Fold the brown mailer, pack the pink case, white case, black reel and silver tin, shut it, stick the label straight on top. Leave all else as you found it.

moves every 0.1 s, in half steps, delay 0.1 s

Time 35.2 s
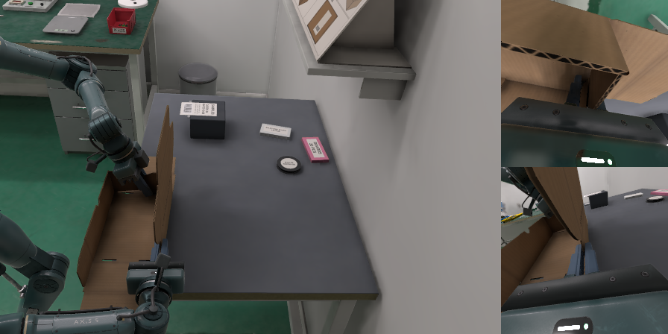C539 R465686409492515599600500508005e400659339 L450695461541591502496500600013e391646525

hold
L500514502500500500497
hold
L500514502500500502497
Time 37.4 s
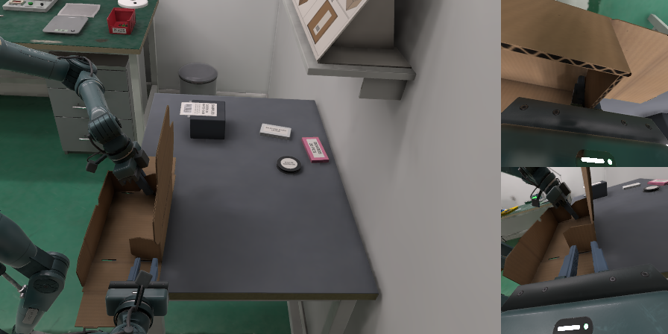C539 R459686394496526597600501504021e392658325 L450695461542591502495500600003e391646525

R434498503450518508495
R431498515446520509500
R444500539446520507495
R463502562446520507500
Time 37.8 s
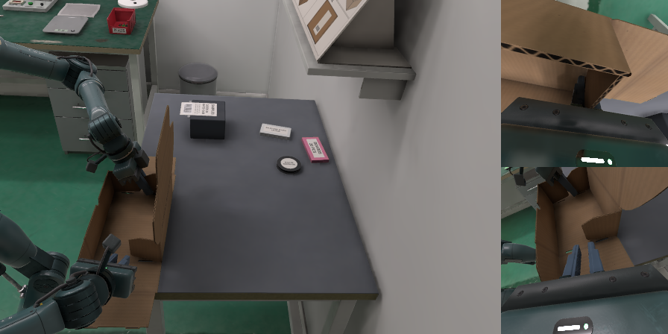C539 R445685396507559581599504489011e382648308 L450695461542591502495500600003e391646525

R482504575444522507497
R503506572448522507500
R540504550468516504497
R565502523
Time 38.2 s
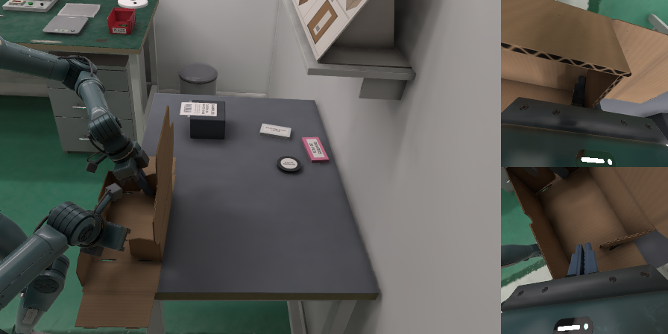C539 R443686410514584553596500474000e395643315 L450695461542591502495500600003e391646525

R549502484
R514500457
R474498451
R448498454504498500500
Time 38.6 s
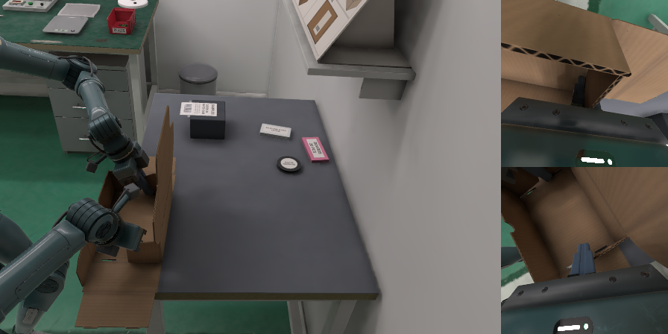C539 R450686407515585551596500472000e399642319 L450695461542591502495500600003e391646525

R451502436518490499500
R468506415532482496500
R478508411544476496500
R480506419548474494500e418496456
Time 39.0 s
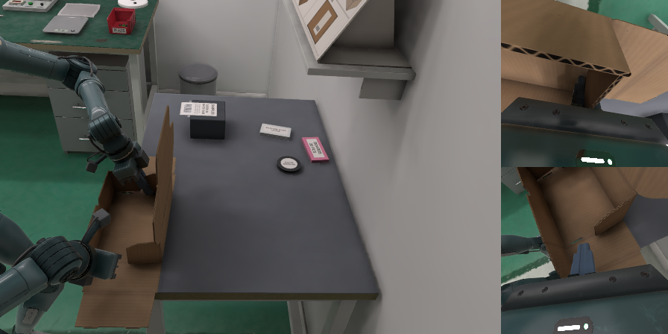C539 R440686391511576564598502481000e385639304 L450695461542591502495500600002e391646525

R468506425552472493500e427510474
R443506435554470493500
R430504469544478494500
R433506519522488495500
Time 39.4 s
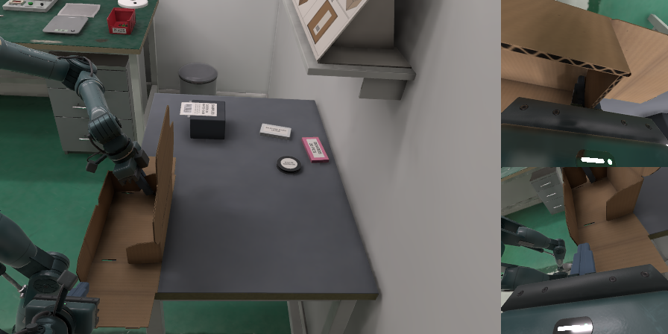C539 R430687376498547588600502501000e369639297 L450695461542591502495500600002e391646525

R457506558
R487504571
R525500559
R560500535
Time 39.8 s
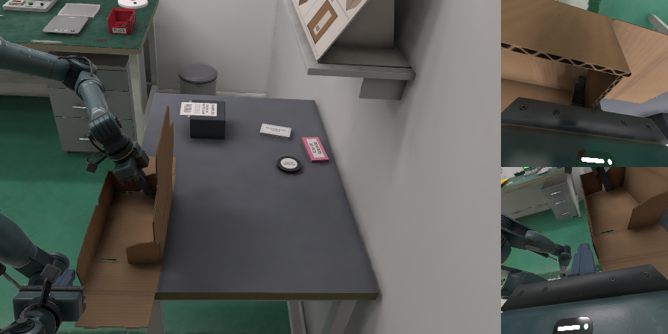C539 R423688387496542590600500505000e366641297 L450695461542591502495500600002e391646525

R573502528
R570502541
R553500558
R531500571
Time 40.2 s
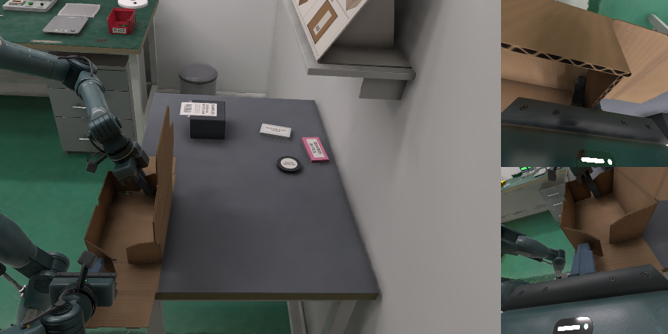C539 R437688395495542590600500505000e376649306 L450695461542591502495500600002e391646525

R505502572
R483502565
R472502549
R469504532
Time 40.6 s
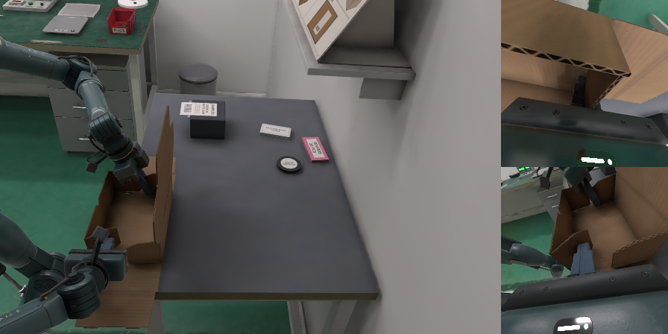C539 R436688409496543590600500505000e382653312 L450695461542591502495500600002e391646525

R477504513
R486504503
R501500478
R521494441
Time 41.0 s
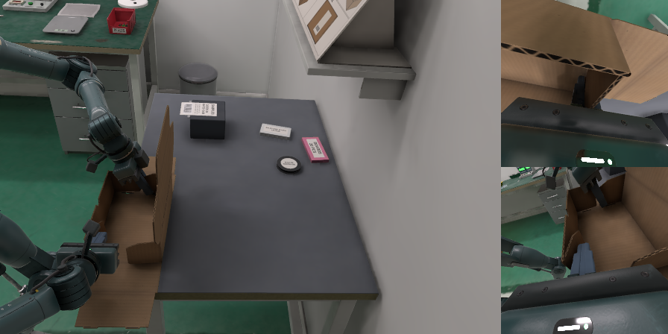C539 R432688412496542590600499505000e381654312 L450695461542591502495500600002e391646525

R529476404482508501512
R516452385450522502500
R505450404446526503500
R502474452470516501500
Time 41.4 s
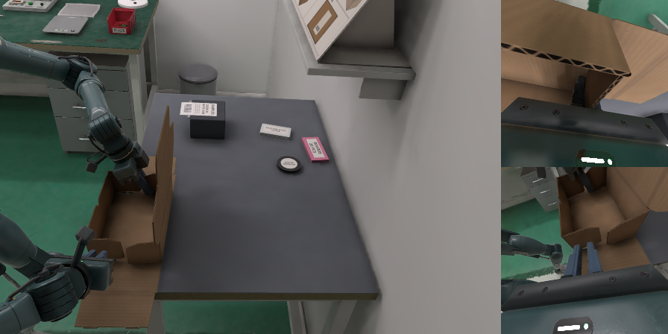C539 R436680391505561579600500494012e378642302 L450695461542591502495500600002e390646526

hold
hold
hold
hold
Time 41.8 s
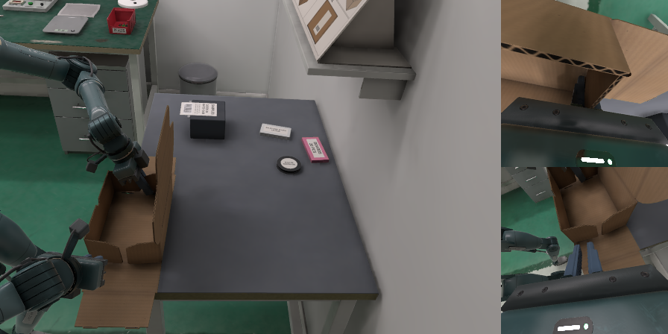C539 R436679388508567574600500490012e376635298 L450695461542591502495500600002e391646525

hold
hold
hold
R504504502
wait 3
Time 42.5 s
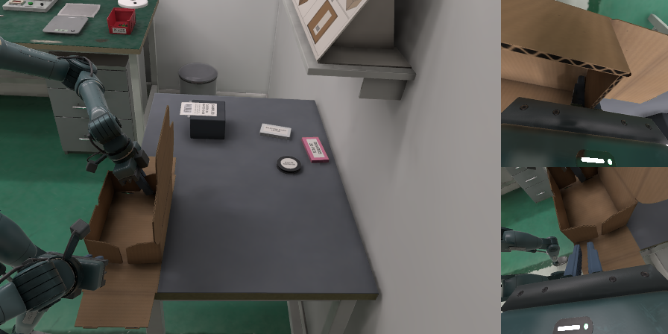C539 R436679388507567574600500490012e376635298 L450695461542591502495500600002e391646525

R552518505516492499497
R599534515532484500497
R606544537540482500497
R583540560538484498497
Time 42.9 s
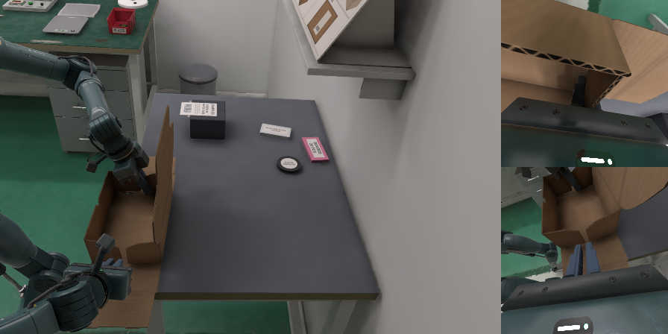C539 R446683389503558581600501496008e382642305 L450695461542591502495500600002e391646525

R542526580526490499500
R510512590
R508502582
R521502567
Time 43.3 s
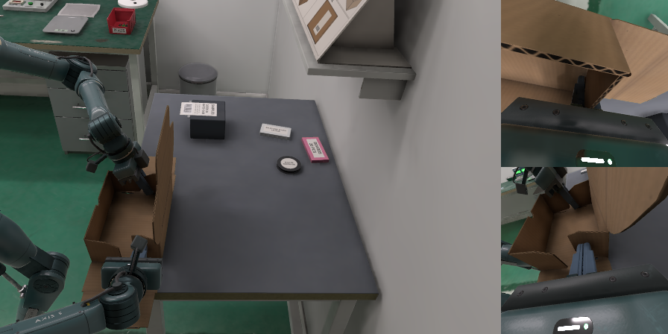C539 R455688407496542591600500504000e392654321 L450695461542591502495500600002e391646525

R530504543
R529506523
R521504511
R512500499 L498524500
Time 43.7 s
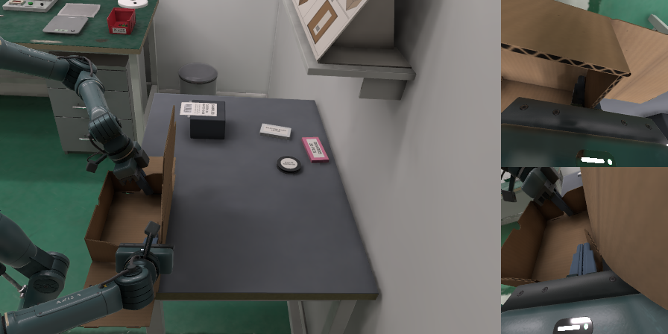C539 R460689414496542591600500504000e397655329 L450695461542591502495501600003e390646526

R496494462
R484490421
R479496399
R473500405
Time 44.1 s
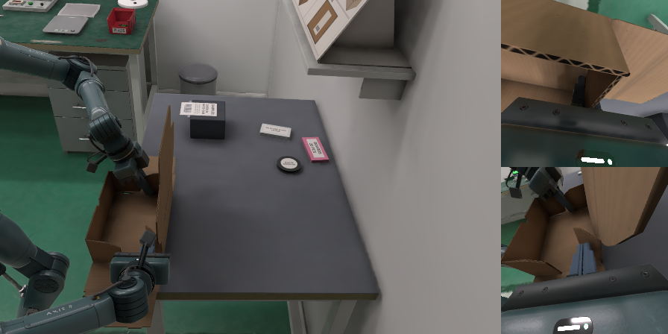C539 R460687407497542591600500504000e395654324 L450695461542591502495500600003e391646525

R447500432
R420500466
R414506504e444486451
R430512533
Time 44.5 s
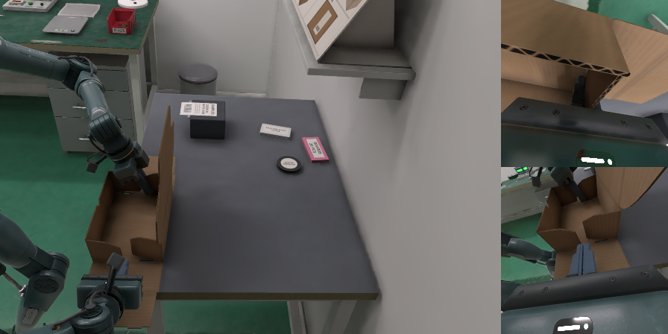C539 R446687392497542590600500504000e384651312 L450695461542591502495500600003e391646525

R463510564
R490506583
R492500580
R477502563
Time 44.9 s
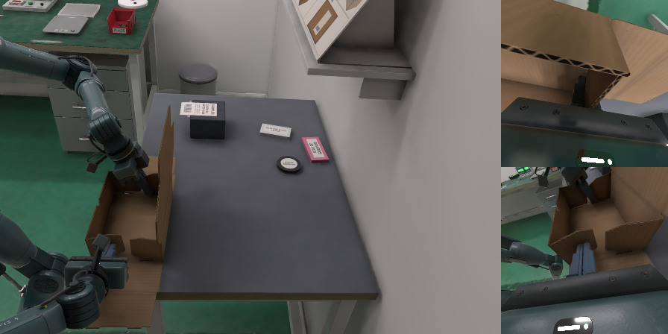C539 R439688404496542591600500504000e381652311 L450695461542591502495500600003e391646525

R472502541
R473504521
R482504507
R492500502496500500509
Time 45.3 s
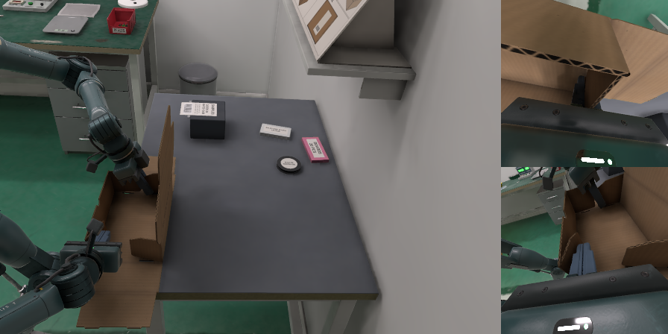C539 R433688414496542591600500504000e382654313 L450695461542591502495500600003e391646525

R508472502478498499500
R526444503458498500519
R542438504446498499500
R550456506440500499519
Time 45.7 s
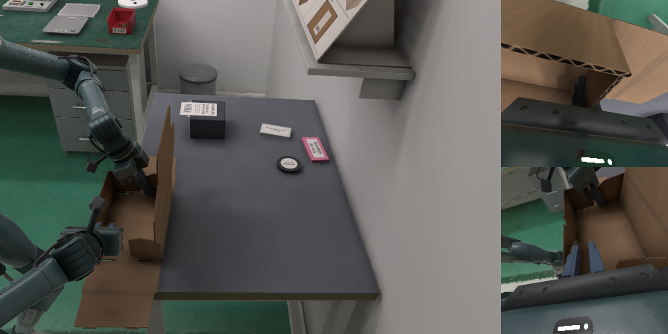C539 R434682414496555583600500505017e388647312 L450695461542591502495500600003e391646525

R550492508438502497500
R544526508442502497500
R530546503462500500500
R516548493
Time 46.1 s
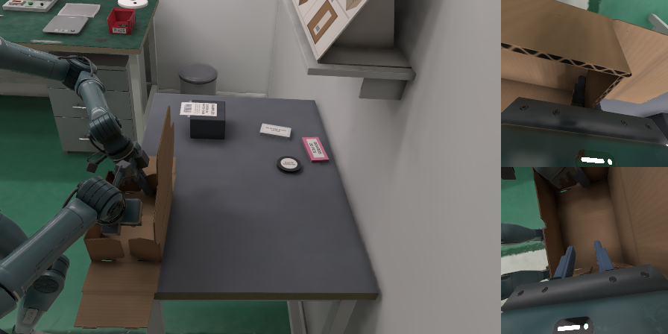C539 R445680415498587549600500504036e406637323 L450695461542591502495500600002e391646525

R507536474
R504518460
R503504470
R501492488
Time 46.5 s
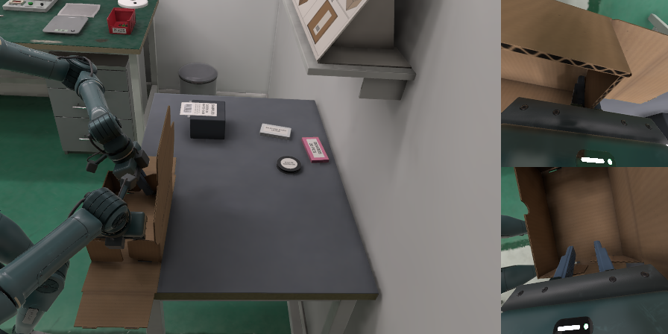C539 R446686409498588547600500504036e406638323 L450695461542591502495500600002e391646525

R502460496
R499430488502502500495
R490438460516508499500
R477472431532514500495
